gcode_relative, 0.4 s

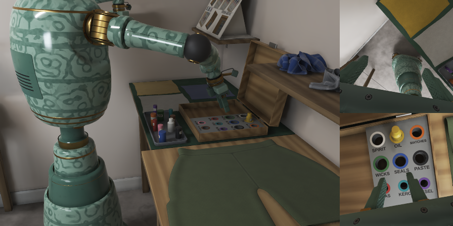R 487 -429 105, 31 -17 -93, -49 -87 -1, 41. L 492 269 339, 0 0 -100, 0 -100 0, 110. Base. Camera -628 -1202 630, 66 65 -38, 70 -71 -1

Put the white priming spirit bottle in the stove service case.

T1 G91 G1 X-59.8 Y49.8 Z-1.4
